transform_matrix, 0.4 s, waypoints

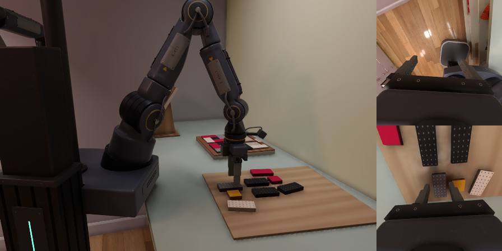R 110 -492 53, 0 -1 -100, -96 -28 1, 48. L 341 286 314, 0 0 -100, 0 -100 0, 110. Base. Camera -722 -454 436, 96 13 -25, 14 -99 -1
right matrix: 0.277 -0.961 -0.004 0.110 -0.961 -0.277 -0.006 -0.492 0.004 0.006 -1.000 0.053; gripper: 0.048
left matrix: 1.000 0.000 -0.002 0.341 0.000 -1.000 0.000 0.286 -0.002 0.000 -1.000 0.314; gripper: 0.110
base: 0.000 0.000 0.000

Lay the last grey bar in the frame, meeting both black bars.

right matrix: 0.277 -0.961 -0.004 0.111 -0.961 -0.277 -0.006 -0.492 0.005 0.006 -1.000 0.033
left matrix: 1.000 0.000 -0.001 0.341 0.000 -1.000 -0.001 0.286 -0.001 0.001 -1.000 0.314
